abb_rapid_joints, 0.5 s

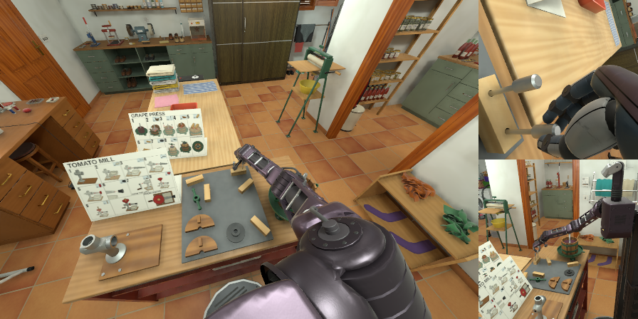R joints 38 32 -32 49 20 -41 5, 602 -386 956, 0 -34 -94, 100 0 0, 10, tips 13 25 105, 20 47 105, 5 46 106, -8 34 55, -18 33 50. Torso joints 893. Base. Camera 117 -47 1613, 56 -37 -74, -55 -83 0
MoveAbsJ [37.5,32.2,-31.9,49.1,20.4,-40.8,5.4], vmax, fine, tool0;
g_MoveTo 9.6;
Set_thumb [12.8,24.6,104.9];
Set_index [20.0,47.3,105.1];
Set_middle [5.0,46.4,105.8];
Set_ring [-8.3,33.7,55.3];
Set_little [-17.9,32.6,50.0];
Set_torso [892.7];
Set_base [0.0,0.0,0.0];

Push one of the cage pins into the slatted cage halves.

MoveAbsJ [37.6,32.2,-31.9,49.1,20.4,-40.8,5.4], vmax, fine, tool0;
g_MoveTo 0.0;
Set_thumb [13.6,34.5,102.9];
Set_index [19.2,42.1,104.7];
Set_middle [5.0,45.7,104.4];
Set_ring [-8.3,33.7,52.1];
Set_little [-17.0,32.6,47.2];
Set_base [0.0,0.2,0.0];
